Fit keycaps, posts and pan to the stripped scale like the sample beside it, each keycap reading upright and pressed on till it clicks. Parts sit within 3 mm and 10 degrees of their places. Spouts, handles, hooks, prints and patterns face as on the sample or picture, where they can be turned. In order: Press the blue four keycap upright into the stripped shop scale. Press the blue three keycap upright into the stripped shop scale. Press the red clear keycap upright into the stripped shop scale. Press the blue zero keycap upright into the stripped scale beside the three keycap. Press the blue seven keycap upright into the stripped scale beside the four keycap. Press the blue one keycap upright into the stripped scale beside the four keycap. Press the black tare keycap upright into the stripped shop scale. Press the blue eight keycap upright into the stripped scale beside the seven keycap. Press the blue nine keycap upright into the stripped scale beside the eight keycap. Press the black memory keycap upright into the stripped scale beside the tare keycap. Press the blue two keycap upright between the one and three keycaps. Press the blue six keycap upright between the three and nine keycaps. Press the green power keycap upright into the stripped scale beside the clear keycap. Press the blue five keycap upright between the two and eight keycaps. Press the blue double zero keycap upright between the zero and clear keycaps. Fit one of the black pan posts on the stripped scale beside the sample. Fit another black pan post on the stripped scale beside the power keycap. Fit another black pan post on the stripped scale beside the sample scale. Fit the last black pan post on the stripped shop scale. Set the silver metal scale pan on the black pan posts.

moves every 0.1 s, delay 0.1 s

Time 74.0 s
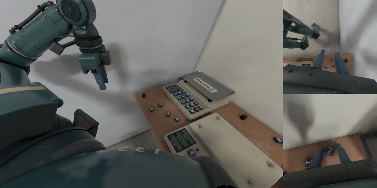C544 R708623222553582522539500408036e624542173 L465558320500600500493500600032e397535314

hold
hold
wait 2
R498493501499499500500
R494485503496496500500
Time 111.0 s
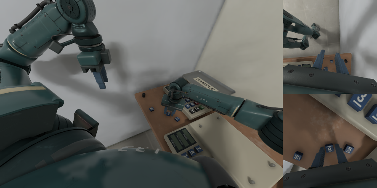C544 R541624330500600500593500463032e585553271 L465557320500600500493500600032e398535315

hold
R500500500500500500478
hold
hold
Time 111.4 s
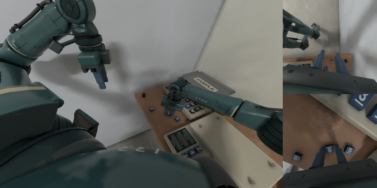C544 R541624330500600500593500463023e585553271 L465557320500600500493500600032e398535315

hold
hold
hold
R500492500
R501482499500498500500
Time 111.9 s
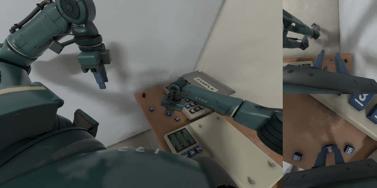C544 R541623330500600500593500463022e585553271 L465557320500600500493500600032e398535315

R503473491500491500500
R506469483499482500500
R510473476499473500500
R511481471500467500500
